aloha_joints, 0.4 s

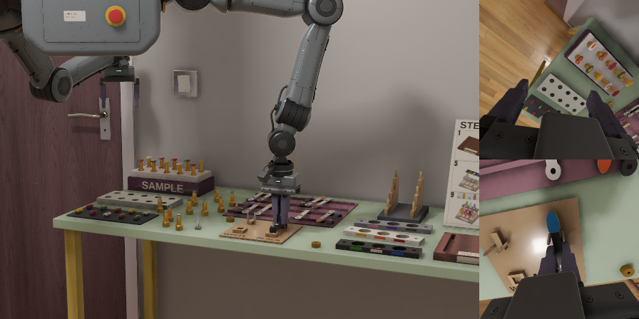R joints -5 88 -95 111 11 -23 116, -11 -473 34, 0 -1 -100, -50 -87 1, 12. L joints 34 -16 -30 76 12 -114 22, 533 -44 283, 0 0 -100, 0 -100 0, 94. Torso joints 670. Base. Camera -1977 -113 582, 97 -12 -19, -13 -99 0
[0.596, -0.277, -0.525, 1.332, 0.213, -1.985, 0.386, 1.00, -0.090, 1.530, -1.652, 1.931, 0.185, -0.404, 2.026, 0.12, 0.670, 0.000, 0.000, 0.000]

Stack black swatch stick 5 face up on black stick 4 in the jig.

[0.596, -0.277, -0.525, 1.333, 0.213, -1.986, 0.386, 1.00, -0.089, 1.529, -1.652, 1.934, 0.185, -0.406, 2.025, 0.28, 0.670, 0.000, 0.000, -0.001]
